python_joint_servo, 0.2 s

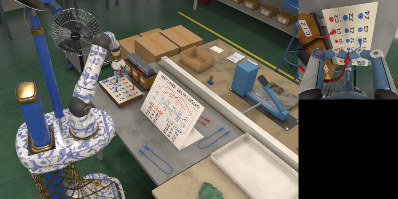R joints -40 36 22 96 -24 46 -88, 364 418 169, 12 5 -99, -94 32 -10, 8, tips 0 -12 131, 9 5 130, -12 7 132. Torso joints 585. Base. Camera 47 -1172 1359, 23 72 -65, 95 -30 1
arm.servo_j([-0.690, 0.634, 0.392, 1.683, -0.426, 0.800, -1.531])
arm.gripper.move(0.008)
arm.move_thumb(0.000, -0.012, 0.131)
arm.move_index(0.009, 0.005, 0.130)
arm.move_middle(-0.012, 0.007, 0.132)
torso.move(0.585)
base.move(0.000, 0.000, 0.000)

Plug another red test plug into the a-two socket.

arm.servo_j([-0.804, 0.754, 0.322, 1.479, -0.452, 0.818, -1.348])
arm.gripper.move(0.000)
arm.move_thumb(0.000, -0.009, 0.128)
arm.move_index(0.006, 0.002, 0.127)
arm.move_middle(-0.007, 0.005, 0.129)
